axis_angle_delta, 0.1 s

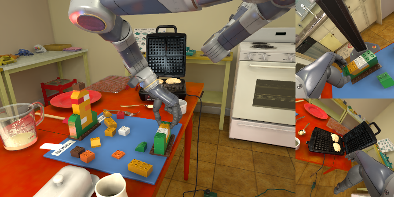R 397 -502 239, 1 0 -100, 100 -1 1, 96, tips 15 -12 123, 21 106 124, 4 106 125, -13 107 122, -28 104 102. L 361 28 67, 0 0 -100, 93 36 0, 25, tips 15 -25 124, 25 -65 125, 5 -65 125, -10 -43 56, -22 -42 51. Base. Camera -2 584 414, 58 -73 -35, -79 -62 -2

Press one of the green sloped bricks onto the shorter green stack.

right position: 0.0 0.0 0.0; rotation: 0.67 0.74 0.09 0.1; thumb: 0.0 0.0 0.0
left position: 0.1 0.0 -1.0; rotation: 0.29 -0.79 0.54 0.1; gripper: 1.0; thumb: 0.5 -4.1 -1.9; index: -0.3 2.1 -0.8; middle: 0.0 2.1 -1.0; ring: 0.0 0.0 0.0; little: 0.0 0.0 0.0
